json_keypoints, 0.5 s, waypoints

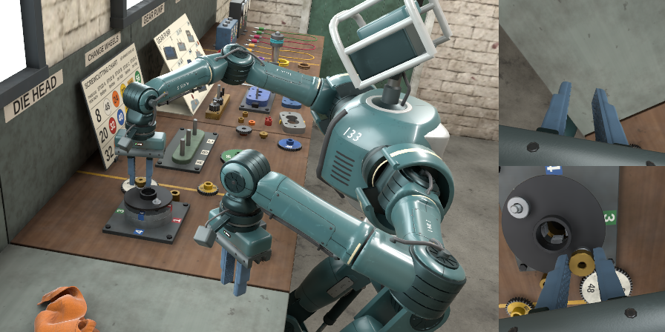R 572 -75 90, 0 1 -100, 99 -11 0, 27. L 394 371 151, 1 1 -100, 52 -85 -1, 25. Base. Camera 511 1096 760, -15 -87 -47, -99 12 9
{"right": {"points": [571.9, -76.2, 209.9, 548.4, -72.3, 90.0, 595.1, -77.6, 89.9]}, "left": {"points": [393.4, 369.8, 270.9, 406.1, 351.8, 150.7, 382.5, 390.5, 151.0]}, "base": [0.0, 0.0, 0.000]}

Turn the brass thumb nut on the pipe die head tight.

{"right": {"points": [572.6, -75.2, 209.9, 543.0, -71.4, 90.1, 600.6, -78.4, 89.8]}, "left": {"points": [393.2, 369.7, 271.2, 406.0, 351.7, 151.1, 382.4, 390.3, 151.3]}}
